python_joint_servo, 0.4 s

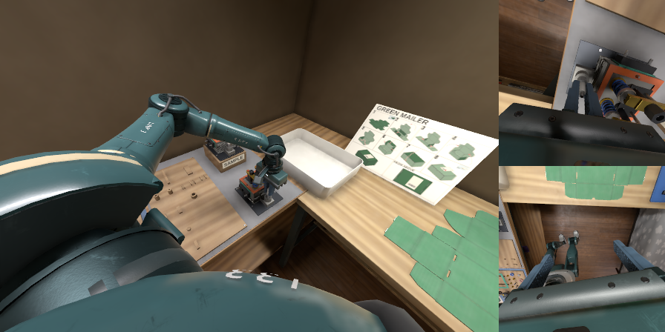R joints -13 131 40 98 -46 102 -147, 367 -310 493, 0 0 -100, 0 -100 0, 110. L joints 86 47 -111 94 -95 67 -142, 471 248 73, 0 0 -100, 19 98 0, 11. Torso joints 476. Base. Head 38 42. Camera 95 52 580, 58 46 -67, 62 -79 0
right.servo_j([-0.232, 2.290, 0.702, 1.708, -0.809, 1.778, -2.574])
right.gripper.move(0.110)
left.servo_j([1.509, 0.818, -1.935, 1.647, -1.650, 1.167, -2.483])
left.gripper.move(0.011)
torso.move(0.476)
base.move(0.000, 0.000, 0.000)
head.move(0.664, 0.734)

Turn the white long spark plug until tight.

right.servo_j([-0.234, 2.286, 0.699, 1.718, -0.813, 1.771, -2.571])
left.servo_j([1.509, 0.814, -1.946, 1.642, -1.648, 1.155, -2.911])
left.gripper.move(0.006)
torso.move(0.479)
head.move(0.662, 0.733)
